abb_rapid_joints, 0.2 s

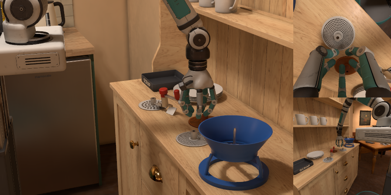R joints 8 47 102 0 30 -90, 581 -76 79, 0 0 -100, 15 99 0, 37, tips 0 -26 147, 25 -8 146, 16 22 146, -15 21 146, -25 -8 147. Torso joints 860. Base. Camera 162 -1490 666, 16 93 -34, 98 -18 -3
MoveAbsJ [8.5,46.9,102.4,0.5,30.4,-90.1], vmax, fine, tool0;
g_MoveTo 37.0;
Set_thumb [0.0,-26.2,146.8];
Set_index [25.5,-8.2,146.1];
Set_middle [15.9,21.9,146.4];
Set_ring [-15.4,21.1,146.5];
Set_little [-25.3,-8.1,146.7];
Set_torso [859.7];
Set_base [0.0,0.0,0.0];

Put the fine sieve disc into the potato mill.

MoveAbsJ [12.5,47.9,104.0,0.2,28.1,-93.9], vmax, fine, tool0;
g_MoveTo 37.3;
Set_index [24.9,-8.2,146.3];
Set_middle [15.3,21.3,146.5];
Set_ring [-15.6,21.2,146.0];
Set_little [-25.4,-8.3,146.2];
